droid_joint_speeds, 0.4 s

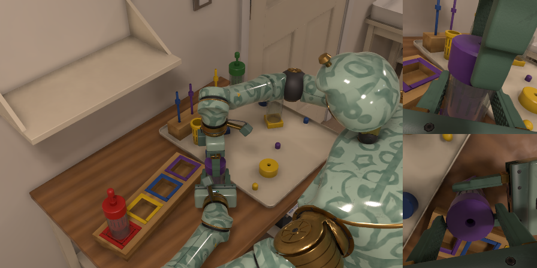R joints 90 10 -73 92 -148 133 172, 473 5 137, 0 0 -100, -64 77 1, 69. L joints 67 44 -95 120 -33 -32 -72, 478 -2 83, 59 -79 -13, -80 -60 1, 54. Torso joints 264. Base. Camera -66 707 1017, 48 -58 -66, -79 -61 -4

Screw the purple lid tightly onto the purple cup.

[0.23, 0.05, -0.30, -0.01, 0.50, -0.43, -1.77, 0.38, 0.00, 0.00, 0.00, 0.00, 0.00, 0.00, 0.00, 0.60, 0.000, 0.000, 0.000, 0.000]
